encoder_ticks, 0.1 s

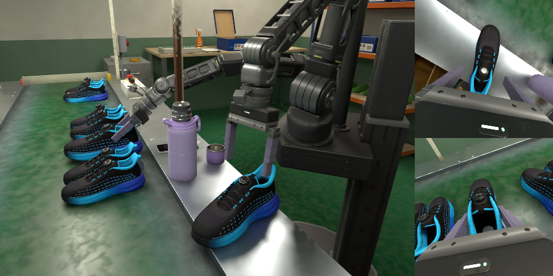R joints -41 89 -41 39 56 23 -37, 760 240 69, 61 45 -66, 60 -80 0, 78. L joints 65 -29 4 139 -11 46 9, 181 467 163, 5 10 -99, 90 -43 0, 110. Torso joints 506. Camera 23 1128 500, 34 -86 -38, -93 -37 1
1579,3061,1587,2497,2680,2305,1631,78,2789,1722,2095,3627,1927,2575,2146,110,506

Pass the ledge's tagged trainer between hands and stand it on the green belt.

1582,3101,1563,2453,2673,2291,1681,68,2789,1722,2095,3627,1927,2575,2146,110,506
